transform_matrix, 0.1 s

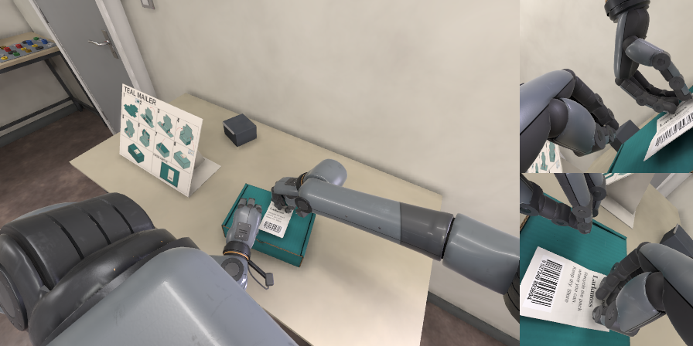R 438 247 902, 1 -7 -100, 0 100 -7, 8, tips 17 34 123, 25 59 125, 6 59 125, -14 60 121. L 350 295 937, 60 50 -62, -60 -23 -77, 0, tips 16 -43 122, 24 -52 124, 6 -50 124, -13 -52 121. Base. Head 42 49. Camera 105 50 1498, 49 44 -75, 67 -74 0
right matrix: -1.000 -0.002 0.008 0.438 -0.003 0.998 -0.065 0.247 -0.008 -0.065 -0.998 0.902; gripper: 0.008; thumb: 0.017 0.034 0.123; index: 0.025 0.059 0.125; middle: 0.006 0.059 0.125; ring: -0.014 0.060 0.121
left matrix: 0.525 -0.599 0.604 0.350 -0.836 -0.231 0.498 0.295 -0.158 -0.767 -0.622 0.937; gripper: 0.000; thumb: 0.016 -0.043 0.122; index: 0.024 -0.052 0.124; middle: 0.006 -0.050 0.124; ring: -0.013 -0.052 0.121
base: 0.000 0.000 0.000
head: 0.731 0.857

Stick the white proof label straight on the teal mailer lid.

right matrix: -1.000 -0.002 0.003 0.438 -0.002 0.997 -0.083 0.245 -0.003 -0.083 -0.997 0.890; gripper: 0.015; thumb: 0.017 0.033 0.124; index: 0.026 0.069 0.127; middle: 0.006 0.063 0.127
left matrix: 0.495 -0.585 0.643 0.361 -0.868 -0.301 0.394 0.317 -0.037 -0.753 -0.657 0.921; thumb: 0.017 -0.044 0.122; index: 0.024 -0.050 0.124
